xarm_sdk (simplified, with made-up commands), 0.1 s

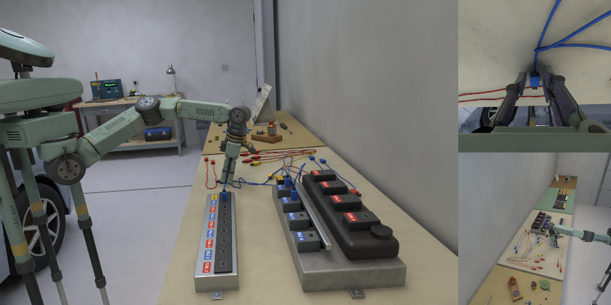R 720 266 26, -27 -6 -96, 22 -97 0, 31. Base. Camera 1067 -760 447, -29 91 -29, 96 28 -8
arm.set_servo_cartesian([719.5, 266.4, 25.9, -179.8, 15.8, 12.9])
arm.set_gripper_position(219)
base.move(0.0, 0.0, 0.0)

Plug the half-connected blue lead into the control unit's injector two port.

arm.set_servo_cartesian([719.7, 266.3, 23.0, -179.8, 15.8, 13.0])
base.move(-0.1, -0.1, 0.0)
